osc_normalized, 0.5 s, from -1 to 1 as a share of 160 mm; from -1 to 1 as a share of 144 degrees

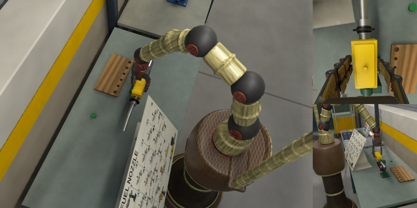R 530 -258 216, 0 0 -100, 100 -7 0, 66. Base. Camera 376 526 1556, 2 -46 -89, -97 -23 9

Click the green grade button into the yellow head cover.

[0.009, -0.002, 0.095, 0.000, 0.000, 0.000, 0.01, 0.000, 0.000, 0.000]
